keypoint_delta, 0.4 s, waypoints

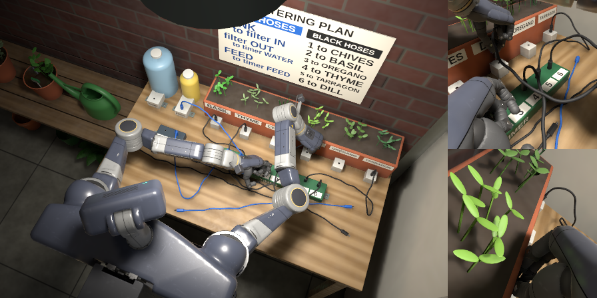R 309 1430 681, 4 100 4, 92 -2 -38, 0, tips 14 38 125, 23 51 125, 6 49 124, -10 42 60, -22 40 55. L 113 1409 527, 35 82 -45, -79 0 -61, 26, tips 16 -19 106, 16 -75 108, 6 -44 74, -10 -40 66, -22 -39 59. Base. Camera 2372, -1 91 42, 100 2 0

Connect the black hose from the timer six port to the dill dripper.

R497494492498500499498500499t501506498i500500500m500500500r500500500l501500499 L502501501503499502496499496t500501500i500500500m500500501r500500499l501501500 B501500500
